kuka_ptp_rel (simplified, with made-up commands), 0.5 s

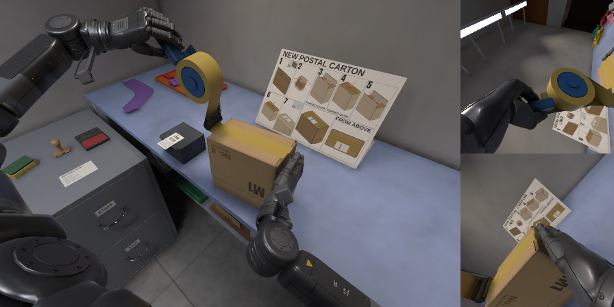R joints 45 -1 -78 102 -31 -71 162, 452 214 961, 50 86 -8, 85 -51 -15, 29, tips 56 104 74, 27 143 97, 4 153 102, -18 145 97, -41 125 83. L joints 39 89 -18 77 165 -62 -104, 482 488 1181, 78 -35 -52, -11 75 -65, 13, tips 21 -32 125, 18 -64 126, 5 -57 124, -12 -51 120, -26 -56 109. Torso joints 262. Base. Head 35 40. Camera 94 53 1357, 59 43 -68, 57 -82 -3

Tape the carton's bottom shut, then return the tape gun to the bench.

R: PTP_REL {A1 1.24, A2 0.06, A3 -1.09, A4 -0.29, A5 0.76, A6 -0.68, A7 1.27}
L: PTP_REL {A1 -12.46, A2 -10.13, A3 18.53, A4 -9.65, A5 -2.18, A6 -7.15, A7 3.48}
L: GRIP(0.0)
L: SET_middle({middle_x 0.2, middle_y -1.7, middle_z 1.5})
L: SET_little({little_x -0.3, little_y -1.2, little_z -0.6})
SET_torso({t1 3.7})
